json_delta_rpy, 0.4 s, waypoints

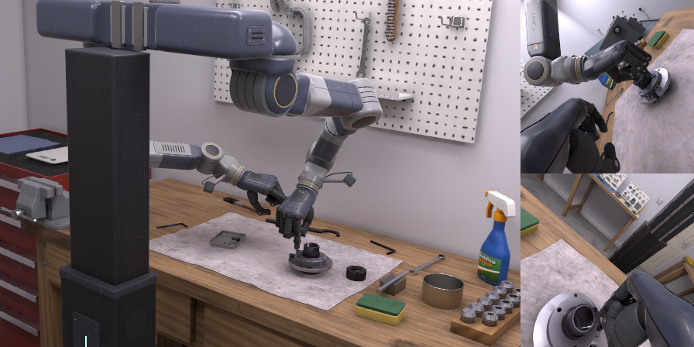R 412 -91 73, -6 0 -100, -100 -7 6, 0, tips 21 44 81, 17 48 125, 6 44 75, -10 40 66, -22 39 60. L 503 40 101, 40 -32 -86, -15 90 -40, 9, tips 18 -30 106, 18 -64 108, 6 -44 74, -10 -40 66, -21 -39 60. Base. Camera -932 -956 677, 78 57 -26, 60 -80 4

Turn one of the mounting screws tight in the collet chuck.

{"right": {"position": {"x": 0.4, "y": -1.6, "z": 0.2}, "rotation": {"roll": -0.6, "pitch": 0.2, "yaw": 2.5}, "thumb": {"thumb_x": -0.2, "thumb_y": 0.4, "thumb_z": 0.3}, "index": {"index_x": 0.0, "index_y": 0.0, "index_z": 0.1}, "middle": {"middle_x": 0.0, "middle_y": 0.0, "middle_z": -0.1}, "ring": {"ring_x": 0.0, "ring_y": 0.0, "ring_z": -0.1}, "little": {"little_x": 0.0, "little_y": 0.0, "little_z": -0.1}}, "left": {"position": {"x": -0.4, "y": -1.6, "z": 0.3}, "rotation": {"roll": 0.1, "pitch": 0.0, "yaw": 0.0}, "thumb": {"thumb_x": 0.2, "thumb_y": -0.7, "thumb_z": 0.0}, "index": {"index_x": 0.0, "index_y": 0.2, "index_z": -0.1}, "middle": {"middle_x": -0.1, "middle_y": 0.7, "middle_z": -0.6}, "ring": {"ring_x": -0.1, "ring_y": -0.2, "ring_z": -0.9}, "little": {"little_x": 0.3, "little_y": 0.1, "little_z": 0.1}}}
